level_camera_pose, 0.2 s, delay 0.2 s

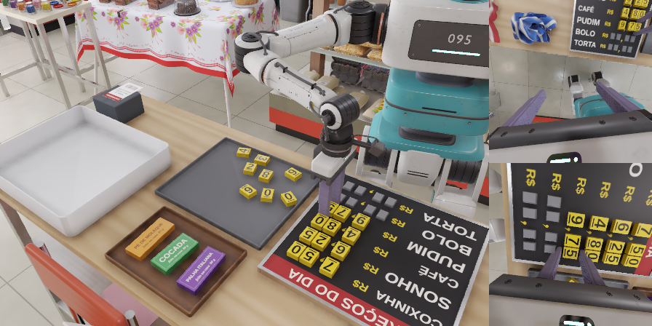R 171 693 717, 0 100 0, -59 0 -80, 45. L 576 414 748, 0 100 0, -93 0 36, 128. Base. Camera 1573, -3 61 79, 100 5 0
R543673429500600500441500420045 L644604437500600500407500536128 B500500500

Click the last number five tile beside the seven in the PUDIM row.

R543673429500600500441500420050
